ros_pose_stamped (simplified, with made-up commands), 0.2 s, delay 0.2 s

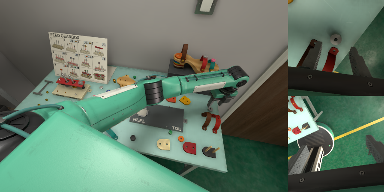R 495 -415 521, 0 0 -100, 0 -100 0, 110. L 658 -127 63, 0 1 -100, 57 -82 0, 53. Base. Head 27 52. Camera 123 31 659, 55 28 -79, 46 -89 0
right_pose: {position: {x: 0.4953, y: -0.4148, z: 0.5212}, orientation: {x: -1.000, y: 0.000, z: 0.001, w: 0.001}}
right_gripper: {position: 0.1100}
left_pose: {position: {x: 0.6578, y: -0.1270, z: 0.0632}, orientation: {x: -0.955, y: -0.298, z: -0.002, w: 0.003}}
left_gripper: {position: 0.0525}
base: {forward: 0.0000, left: 0.0000, turn_left: 0.000}
head: {pan: 0.473, tilt: 0.907}

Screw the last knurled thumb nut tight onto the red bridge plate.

right_pose: {position: {x: 0.4952, y: -0.4147, z: 0.5213}, orientation: {x: -1.000, y: 0.000, z: 0.001, w: 0.001}}
left_pose: {position: {x: 0.6580, y: -0.1261, z: 0.0582}, orientation: {x: -0.955, y: -0.297, z: -0.004, w: 0.001}}
base: {forward: 0.0002, left: 0.0002, turn_left: 0.000}
head: {pan: 0.472, tilt: 0.907}
